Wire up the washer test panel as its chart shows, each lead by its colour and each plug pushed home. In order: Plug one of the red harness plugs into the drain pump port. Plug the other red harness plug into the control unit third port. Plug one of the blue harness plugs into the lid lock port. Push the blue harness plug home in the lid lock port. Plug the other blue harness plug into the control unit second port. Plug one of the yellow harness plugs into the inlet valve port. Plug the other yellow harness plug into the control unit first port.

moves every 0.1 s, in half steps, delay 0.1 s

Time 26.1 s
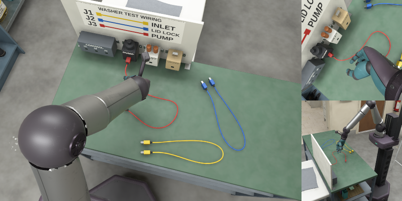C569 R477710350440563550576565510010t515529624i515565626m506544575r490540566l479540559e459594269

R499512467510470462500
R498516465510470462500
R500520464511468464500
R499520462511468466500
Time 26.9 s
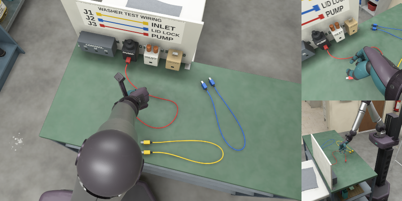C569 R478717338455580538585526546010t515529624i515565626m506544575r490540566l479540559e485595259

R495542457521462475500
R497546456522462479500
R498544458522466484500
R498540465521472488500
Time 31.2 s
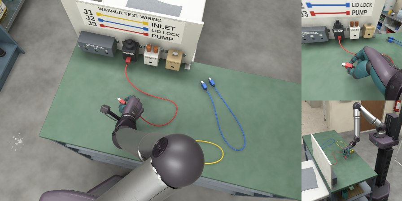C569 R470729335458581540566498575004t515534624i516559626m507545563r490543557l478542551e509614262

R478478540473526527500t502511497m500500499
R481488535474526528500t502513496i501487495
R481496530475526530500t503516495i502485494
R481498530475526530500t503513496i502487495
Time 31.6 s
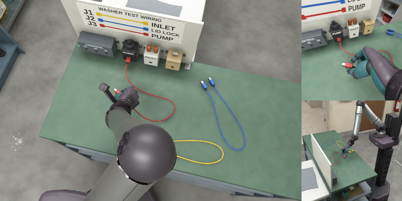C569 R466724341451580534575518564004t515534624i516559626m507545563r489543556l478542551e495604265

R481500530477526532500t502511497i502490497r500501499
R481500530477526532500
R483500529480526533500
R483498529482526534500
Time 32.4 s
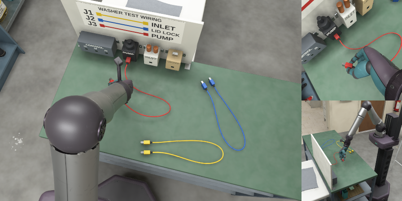C569 R459724352432565534574560531003t516534624i516559626m507545562r490544556l478542551e464600276

R487504528488526536500
R485504529488526538500
R484502531491526539500
R484504531493526539500
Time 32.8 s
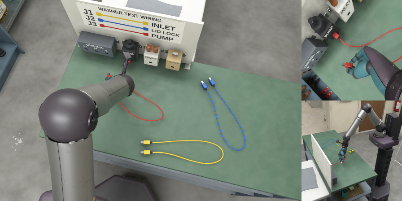C569 R456724358425553540563577515003t516534624i516559626m507545562r490544556l478542551e461604281

R482504534495526538500
R482508532497526539500
R482510534497526539500
R483512536500526540500
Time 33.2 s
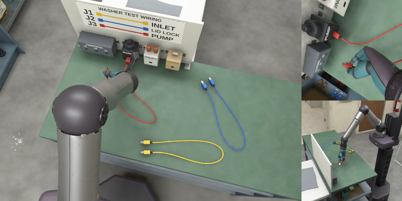C569 R452725364422537550545589503003t516534624i516559626m507545562r490544556l478542551e465609285

R483516540500526540500t500512496i502487495e534546528
R484520544501526538500t500511497i502488496
R481526547502526535500
R482530551503524533500
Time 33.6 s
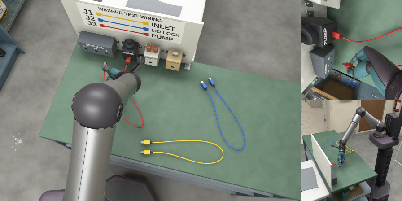C569 R449727371424520562523597498003t515534624i516559625m507545562r490544556l478542551e471616289

R482534551506522528500t501514496i502486495
R486534550506518521500t502516495i503484494
R488528538502512512500t502518494i504481493
R493522528t502521492i504479491
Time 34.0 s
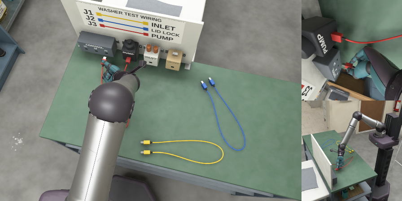C569 R447732381430506572506600498003t515534624i516559625m507545562r490544556l478542551e477626294

R497512514t502518493i502481492
Rt501511497i498488496
Ri499489496
hold
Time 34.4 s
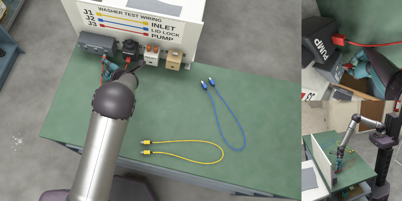C569 R446735385432504573504600498003t513534624i516558625m507545562r490544556l478542551e476631297

Ri502488496
hold
hold
hold
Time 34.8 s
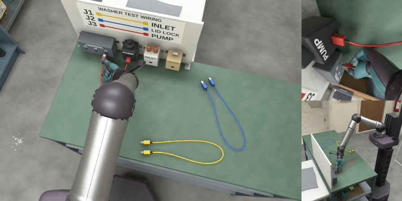C569 R446735385432504573504600498003t513534624i516558626m507545562r490544556l478542551e476631297

hold
R503498497
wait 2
R503500503499506503500
R506502506496510506500
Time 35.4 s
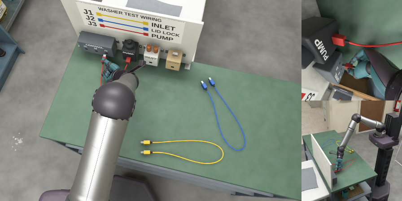C569 R446735385432504573504600498003t513534624i516558626m507545562r490544556l478542551e477631296

R505502509496510506500
R505500509
R503498508
R503498508
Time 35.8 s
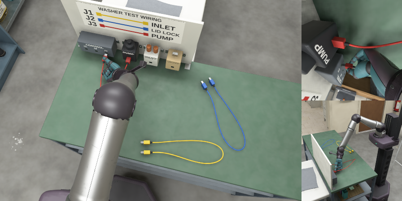C569 R447735387436504576501600496003t513534624i516558626m507545562r490544556l478542551e477632297

R503496508
R503494509
Rt503513496i502487496
hold
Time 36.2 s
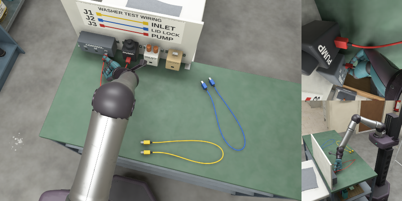C569 R447735388436504576501600496003t513534624i516559626m507545562r490544556l478542551e476632297

Rt503515495i503484494
Rt503518494i503481493
Rt504520493i504479491
Rt504522492i504477490
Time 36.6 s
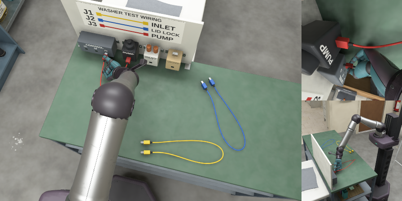C569 R447735388436504576501600496003t513535624i516559626m507545562r490544556l478542551e476632297

R504494505498500501500t506532485i507466483m500500501r500499500
R506488511492502501500t506537480i505461477
R506484517485502501500t506537480
R506482521482502502500i508460476
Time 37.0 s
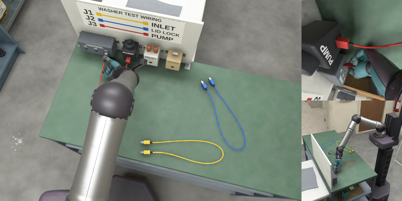C569 R447735389436505576501600494001t512537624i517559626m507545563r490543556l478542551e475632298

R506480523479500501500m500500499r500501500
R507480525479500501500
R507480525480502503500
R508482527481502507500
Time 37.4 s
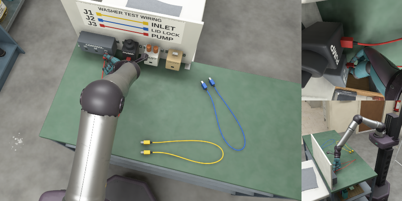C569 R448734390435514575500598482000t510540622i515562626m507545563r490543556l478542551e469631299

R508486527486504507500
R507492521491502505500
R508494516497504503500
R507496514501502502500
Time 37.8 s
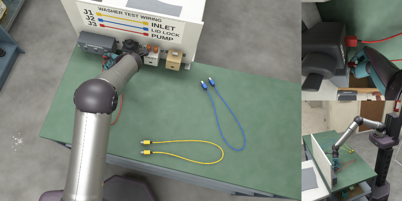C569 R448733392435519574496596472000t508543621i515565627m507545562r490543556l478542551e465633300

hold
hold
hold
R504498505t511525488i508460481
R502502499t505511496i503482495
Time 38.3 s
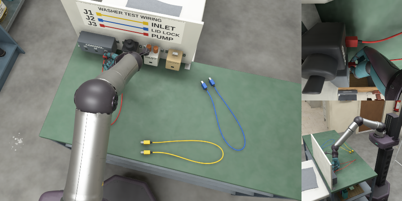C569 R448733393435520573495595470000t507544620i515565627m507545562r490543556l478542551e465634300

R501502497t500499500i500501500
Rt500498500i499503500
R506498494t500497500i499505500
R510494481t505491501i500504499m500499504r500498503l500498503
